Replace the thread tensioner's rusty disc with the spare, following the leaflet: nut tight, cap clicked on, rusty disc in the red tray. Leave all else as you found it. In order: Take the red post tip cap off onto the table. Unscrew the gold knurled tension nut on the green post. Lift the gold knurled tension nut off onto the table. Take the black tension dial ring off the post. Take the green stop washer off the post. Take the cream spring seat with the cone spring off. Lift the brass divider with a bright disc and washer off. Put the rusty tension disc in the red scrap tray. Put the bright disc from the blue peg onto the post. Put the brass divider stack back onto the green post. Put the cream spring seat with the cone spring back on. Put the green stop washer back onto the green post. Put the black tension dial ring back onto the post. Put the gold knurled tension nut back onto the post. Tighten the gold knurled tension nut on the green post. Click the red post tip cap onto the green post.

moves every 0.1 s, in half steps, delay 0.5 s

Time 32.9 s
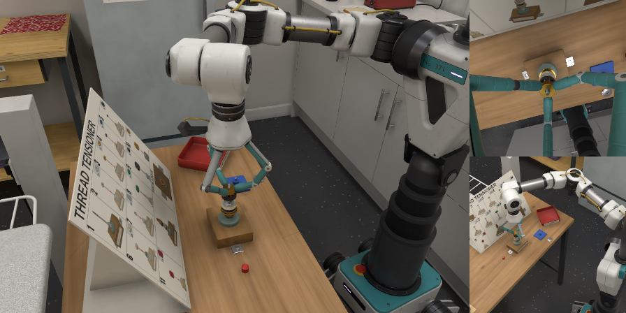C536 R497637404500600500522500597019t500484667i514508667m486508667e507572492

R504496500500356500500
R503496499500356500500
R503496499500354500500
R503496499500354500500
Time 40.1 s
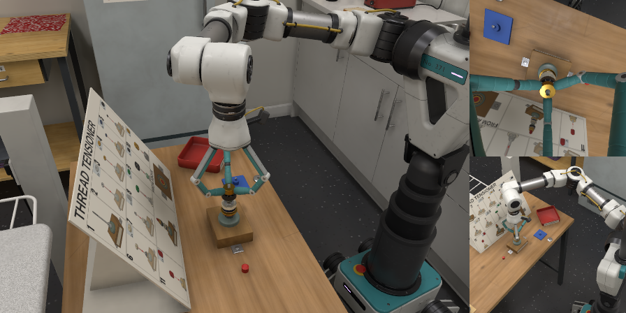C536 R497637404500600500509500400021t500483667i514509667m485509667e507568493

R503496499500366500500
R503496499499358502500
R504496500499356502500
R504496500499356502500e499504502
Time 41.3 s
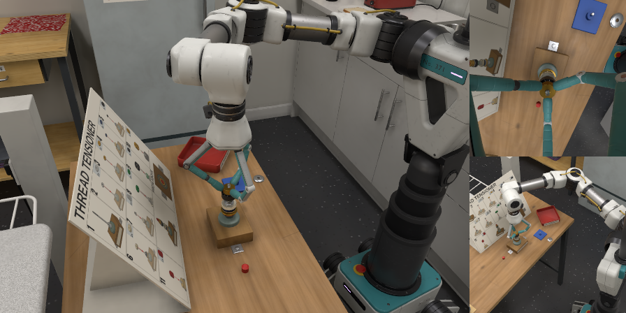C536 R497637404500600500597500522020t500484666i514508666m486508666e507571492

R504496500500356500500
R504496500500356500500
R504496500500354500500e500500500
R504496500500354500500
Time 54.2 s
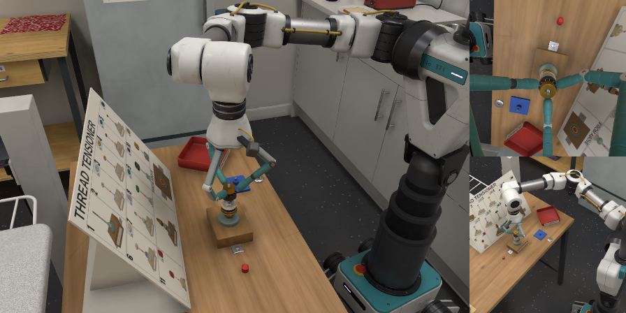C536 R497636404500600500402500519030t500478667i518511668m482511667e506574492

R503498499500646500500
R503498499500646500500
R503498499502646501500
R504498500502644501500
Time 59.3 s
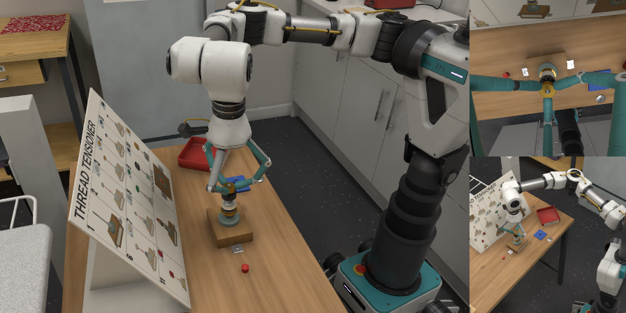C536 R497636404500600500520500598020t500484666i514508666m486508666e507572492

R504498500500442500500
hold
hold
hold
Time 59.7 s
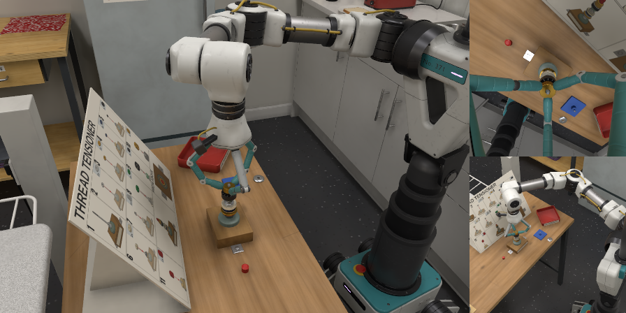C536 R497636404500600500443500582020t500484666i514508666m486508666e507573492

hold
hold
R503496499
R503494499t500505498i492496496
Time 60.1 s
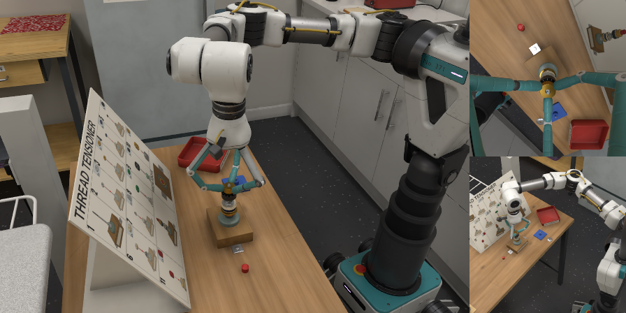C536 R497636404500600500429500570020t500484666i514508666m486508666e507573492

R503492499
R503490499
hold
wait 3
R504492500
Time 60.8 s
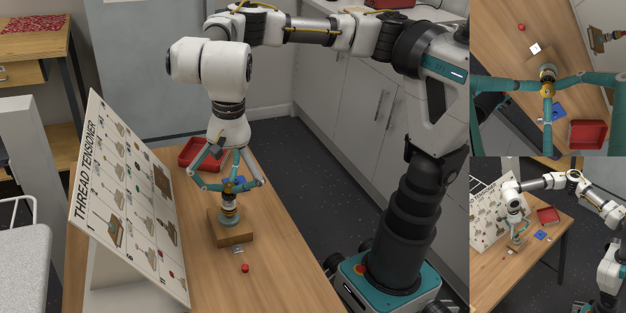C536 R497636404500600500429500570020t500484666i514508666m486508666e507573492

R504486500
R504476500t500504498i493497496m506495496
R503466499
R501460492
R502460486500504500500i494497497
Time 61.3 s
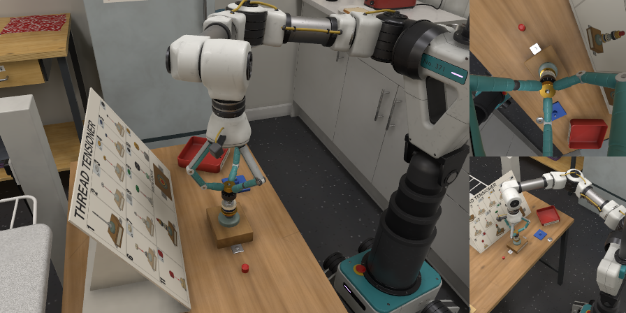C536 R497635404500600500429500570020t500484666i514508666m486508666e507572492

R500470478500516500500
R499484476500530500500
R497496464499548502500
R494506450499564502500
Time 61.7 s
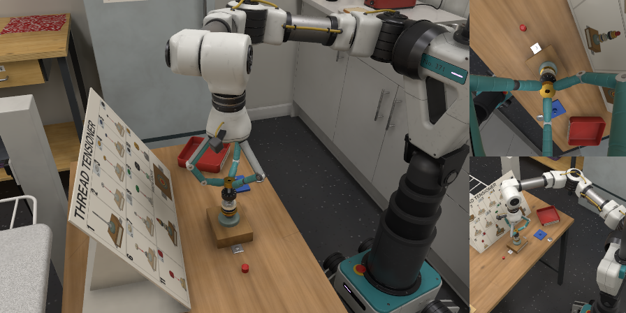C536 R497630404500600500429500570020t500483666i514508666m485508666e507570491

R494512435501578503500
R493516426500586500500
R493520428500588500500
R494524435499584502500
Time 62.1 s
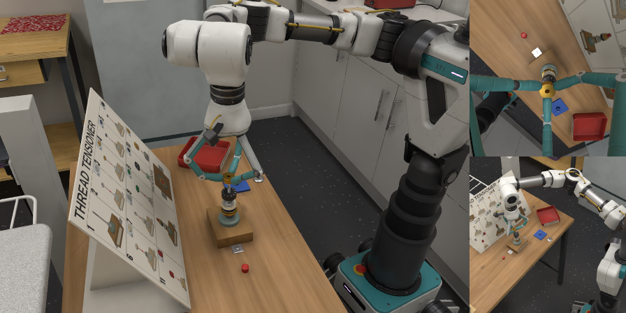C536 R496628399500600500443500582020t500483666i514508666m485508666e508569487

R494526450499574502500
R496526462499558502500
R497532471499538502500
R499542476
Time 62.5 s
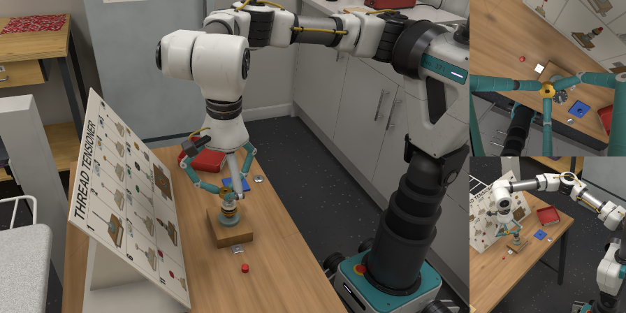C536 R495630389501600500481500598020t500483666i514508666m485508666e510569476

R500564478499508502500
R502586486
R502602490
R502606496
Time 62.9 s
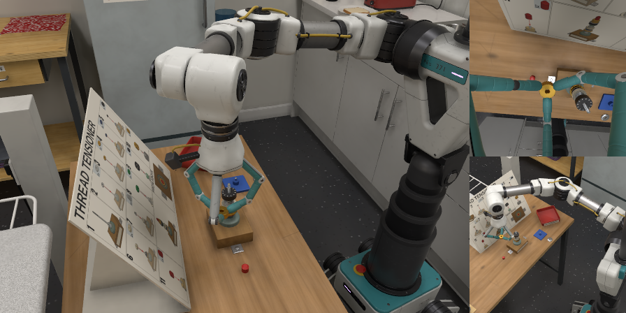C536 R493635382500600500517500599020t500483666i514508666m485508666e512571469

R503596499
R503580499
R504558500
R503538499
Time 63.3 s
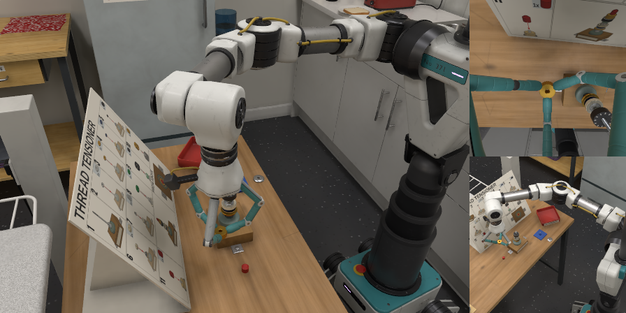C536 R493650379500600500520500598020t500483666i514508666m485508666e513578466

R504520500
R503508499
hold
hold
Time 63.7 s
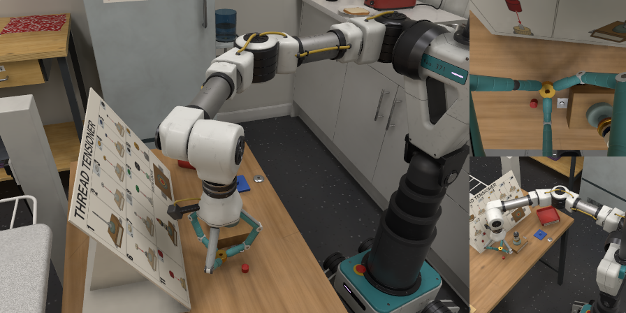C536 R493663379500600500520500598020t500483666i514508666m485508666e513585466

hold
Rt500503499i496498498m505497497
Rt500501499i499499499m502499499
Rt500499500i501500500m499500500
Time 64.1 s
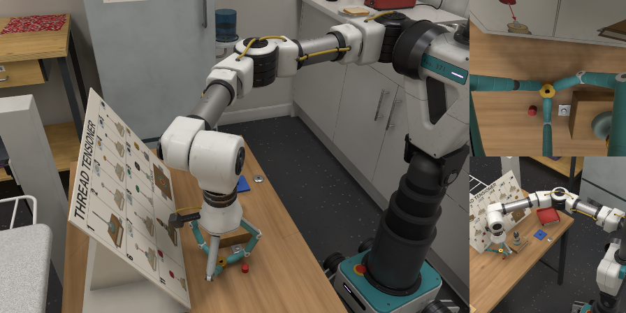C536 R493665379500600500520500598020t500483666i514508666m485508666e513587466

Rt500499500i501501500m499501500
Rt500498500i501501500m498501500
Rt500498500i502501500m498501500
Rt500496500i503502500m497502500
Ri503502500m497502500
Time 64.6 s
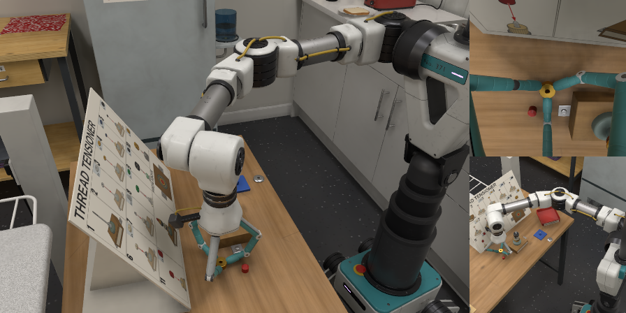C536 R493665379500600500520500598021t500483666i515508666m485508666e513587466

Ri503502500
Rt500499501i502501501m499501501
hold
hold
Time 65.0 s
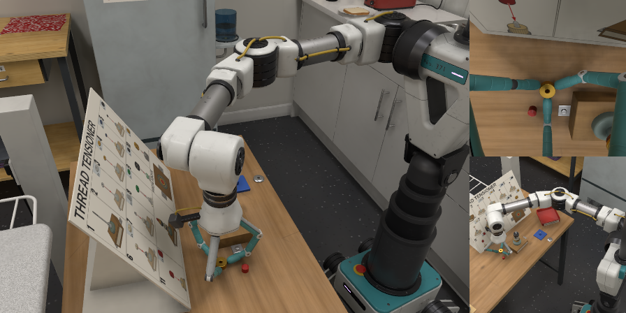C536 R493665379500600500520500598028t500479667i517510667m482510667e513587466

hold
R503502499
R503506499
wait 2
R504502502
hold
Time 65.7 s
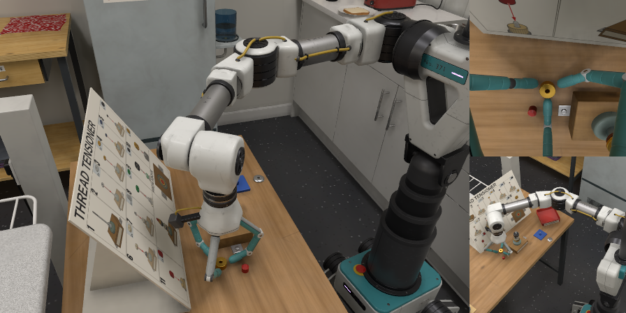C536 R493665379500600500520500598034t500477668i520512668m480511668e513587466

hold
R502484501t500496501i502501500m497502500
R502462501t500494501i503502500m496502500
R503428499i503502500
R504398500t500499500
R504378502
R505374504
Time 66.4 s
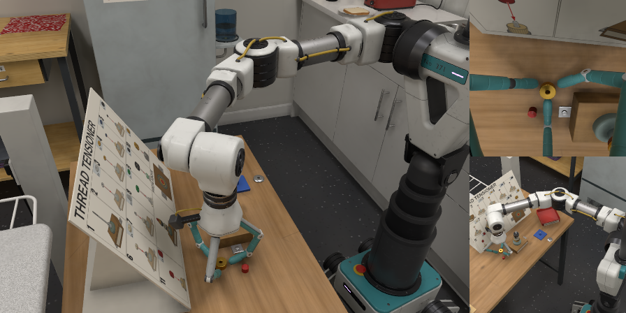C536 R493666379500600499520501598034t500477667i520512668m480511668e513587466

R504388510
R506412517501502498500
R505442519501512498500
R504464517501526498500
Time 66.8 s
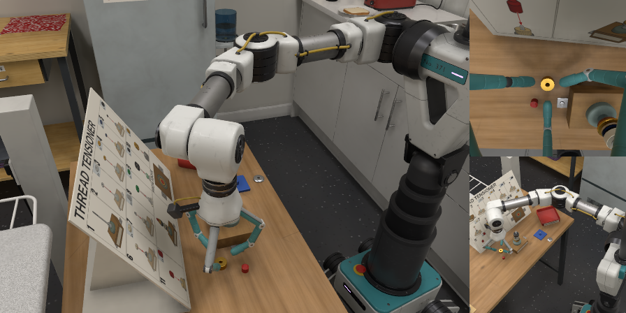C536 R493652379499600500520501598042t500472668i524514668m476513668e512580467

R504476517502548501500
R506478517502566501500
R508478523500582500500
R508478527500590500500e493482527
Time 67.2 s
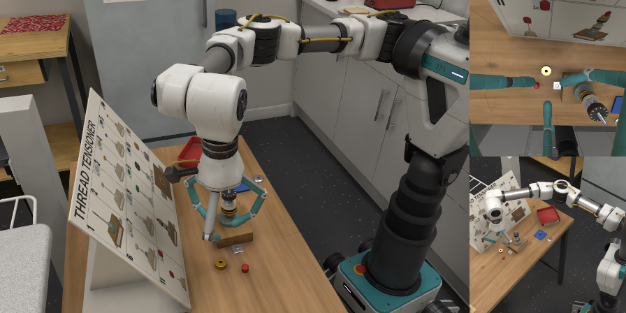C536 R493637381500600500521501598042t500472668i524514668m476513668e512572469

R506480533500596500500
R508482533500598500500
R509484536500600500500
R508486538501598498500
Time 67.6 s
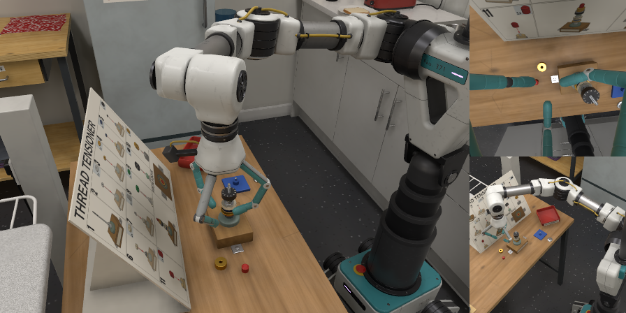C536 R494633384500600500551500586042t500472668i524514668m476513668e512570471

R509488541501598498500
R509490541501598498500
R509490541502600501500
R510490539502598501500
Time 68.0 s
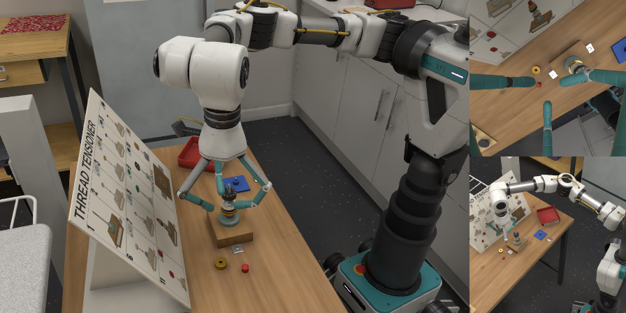C536 R495630390500600499589501546042t500472668i524514668m476513668e510567478

R510490534500594500500
R508492529500588500500
R506496522501574498500
R505502515501556498500
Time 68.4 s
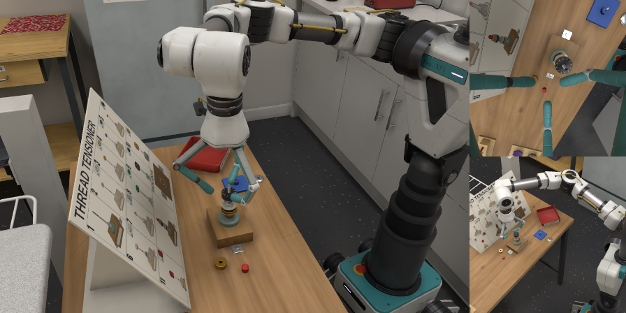C536 R496629396500600499600500493042t500472668i524514668m476513668e509566485

R505518513501534498500
R505536513
R504554510
R502562505
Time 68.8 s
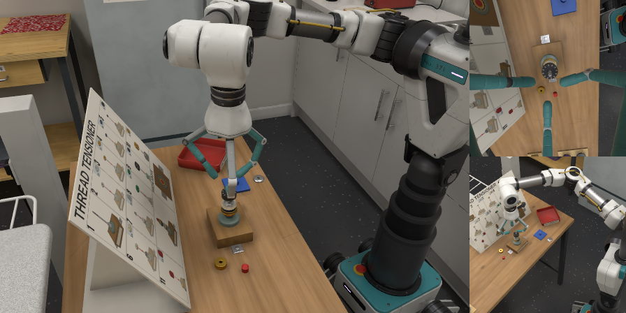C536 R496628402500600500584500445042t500472668i524514668m476513668e508565490

R504556502
R503540499
R503520499
hold
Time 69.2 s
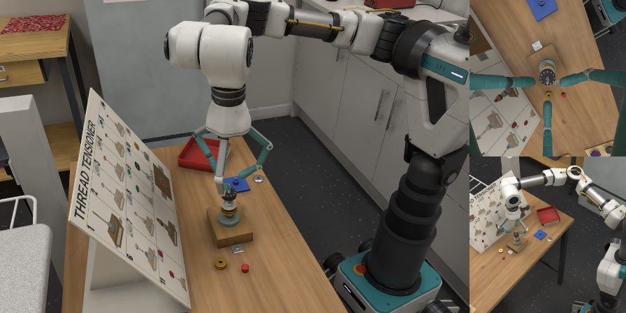C536 R497632404500600500575500434042t500472668i524514668m476513668e507567492

R503502499
hold
hold
hold
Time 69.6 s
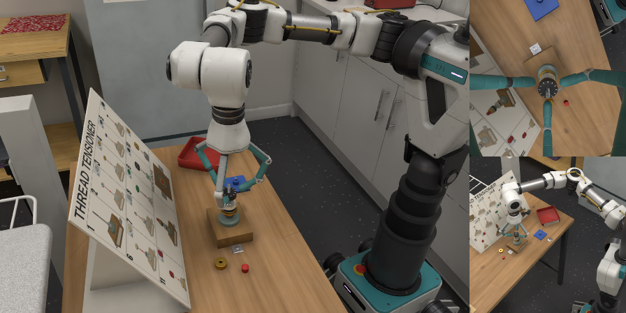C536 R497640404500600500575500433042t500472668i524514668m476513668e507571493

Rt500506500i495497500m505497500
Rt500512500i491494500m510495500
Rt500503499i497498499m503498499
Rt500501500i499500500m501500500
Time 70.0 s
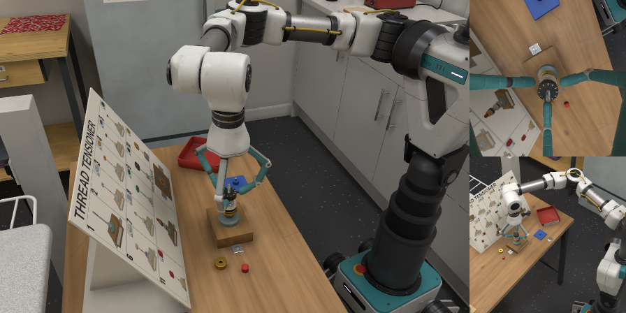C536 R497641404500600500575500434042t500472668i524514668m476513668e507571493

Rt500503498i497498498m503498498
Rt500507497i493496497m507496497
Rt500508496i491495496m509495496
hold
Rt500506497
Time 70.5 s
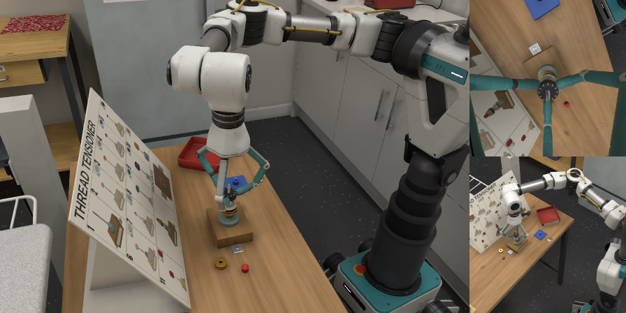C536 R497641404500600500575500434031t500478668i519511667m481511667e507571493

hold
hold
R504492500
R504486500
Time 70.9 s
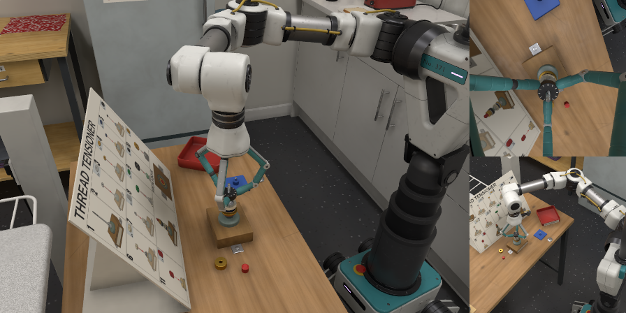C536 R497641404500600500575500434027t500481667i518510667m483510667e507571493

R503476499
R503466499
R503454497
R503448497
R510446491
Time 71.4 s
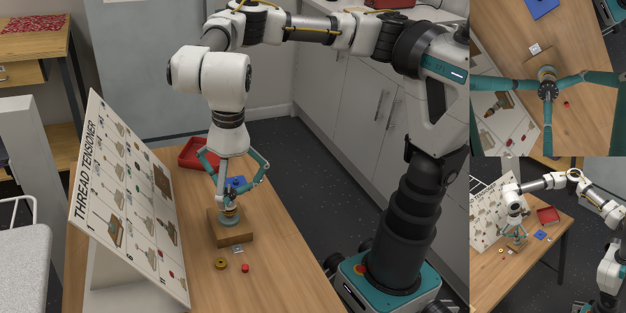C536 R497640404500600500575500434027t500481667i518510667m483510667e507571493

R516450481
R533468462
R548488442
R565506421
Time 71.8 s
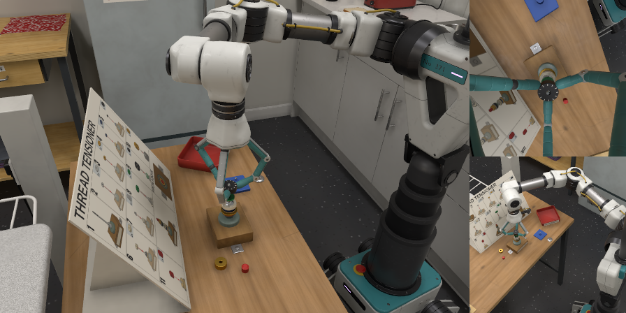C536 R497634404501600500575499434027t500481667i518510667m483510667e507568492

R577520406
R578540404
R572562413
R554588436
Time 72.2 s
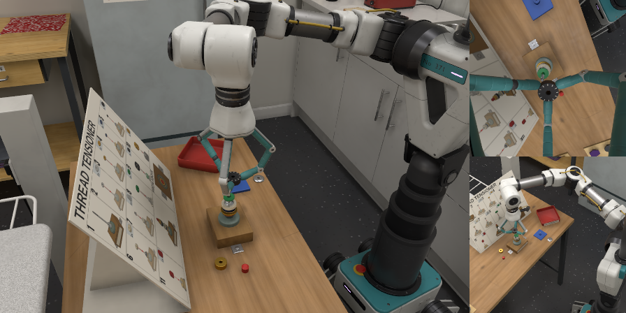C536 R501628399501600500575500434027t500481667i518510667m483510667e508565487

R536608459
R519616480e500552483
R510614491e498556488
R505600498t500505498i491497496
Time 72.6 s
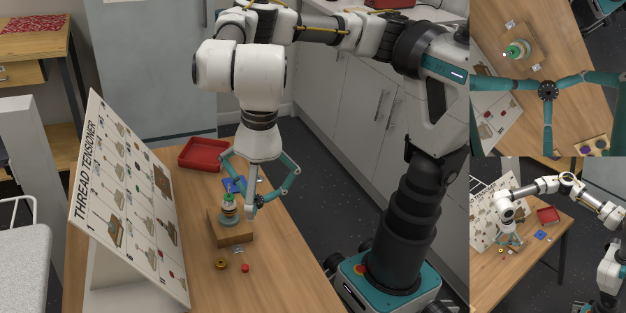C536 R514636383500600500575500434027t500481667i518510667m483510667e512568473

R504584500
R502560501
R503540499
R503520499499500502500
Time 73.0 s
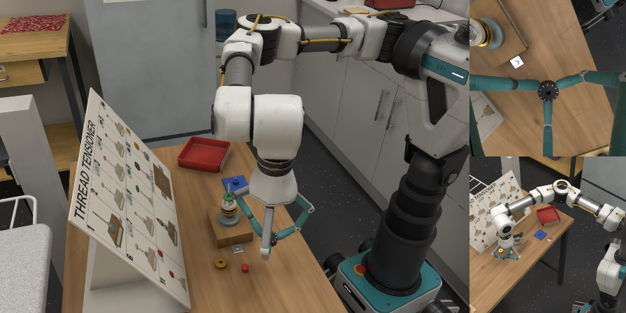C536 R517654379500600500575500434027t500481667i518510667m483510667e512576468

hold
hold
hold
hold
